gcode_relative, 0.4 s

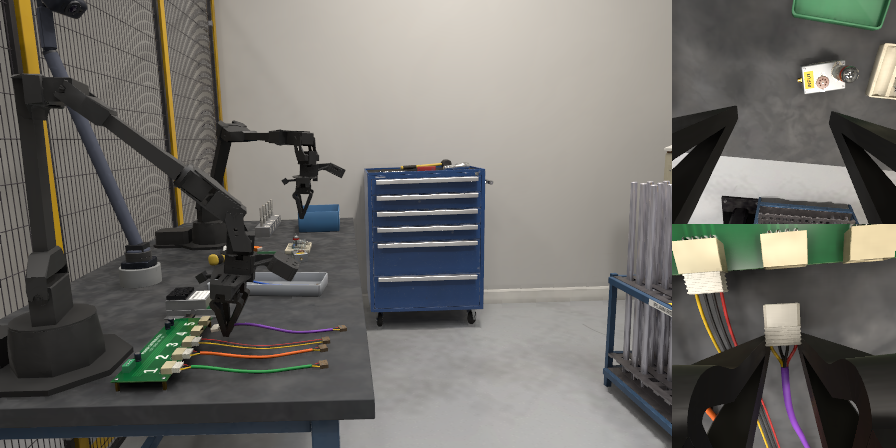R 320 -398 846, -12 2 -99, 1 100 1, 19. L 412 138 966, -6 -2 -100, -3 100 -2, 66. Camera 530 -1205 1161, -2 99 -17, 100 2 -4

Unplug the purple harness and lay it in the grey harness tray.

T1 G91 G1 X1.0 Y-0.3 Z19.3 A-0.4 B0.1 C-0.5 S13.7
